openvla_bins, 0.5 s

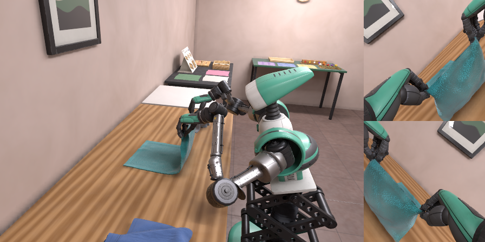R 61 -28 1440, -35 88 33, -93 -28 -23, 0, tips 15 46 123, 23 54 127, 4 44 122, -12 47 122, -28 49 109. L 10 58 1228, -30 81 50, 82 49 -30, 0, tips 16 -42 125, 22 -53 126, 5 -51 126, -12 -47 122, -28 -49 110. Base. Camera 1540, 3 -92 -39

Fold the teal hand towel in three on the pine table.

136 138 131 130 132 118 0 128 128 128 128 128 128 128 128 128 128 128 128 128 128 128 136 138 131 123 132 119 0 128 128 128 128 128 128 128 128 128 128 128 128 128 128 128 128 128 128
